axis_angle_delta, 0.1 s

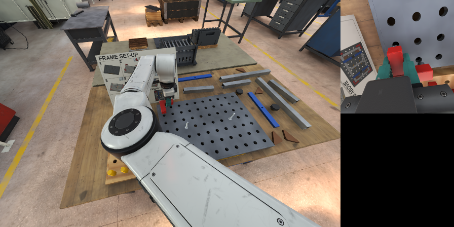R 919 109 60, 0 0 -100, -100 -2 0, 25. Base. Head -12 55. Camera 513 180 539, 56 -12 -82, -21 -98 0

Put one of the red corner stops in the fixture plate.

position: -0.1 -0.1 -0.2; rotation: 0.17 0.05 -0.98 0.6; gripper: 1.3
base: 0.0 0.0 0.0
head: 0.1 0.0
